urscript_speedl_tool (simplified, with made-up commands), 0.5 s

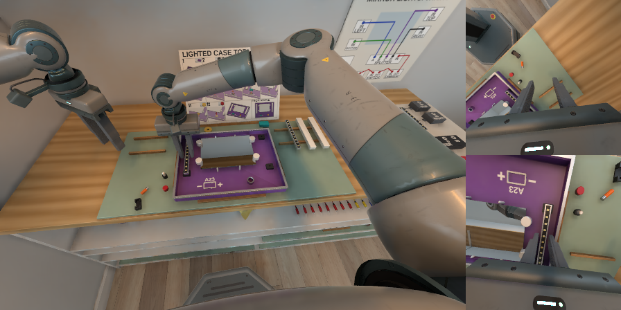R -170 528 438, 0 100 0, -99 0 -10, 26. L -355 395 370, 0 100 0, -91 0 42, 50. Base. Camera 567, 0 77 63, 100 0 0

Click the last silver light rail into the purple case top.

right: speedl(in_tool([-0.002, -0.006, -0.052, 0.00, 0.00, 0.00]), a=5)
right: rq_move(191)
left: speedl(in_tool([0.000, -0.001, 0.000, 0.00, 0.00, 0.00]), a=5)
left: rq_move(156)
set_base([0.000, 0.000, 0.000])
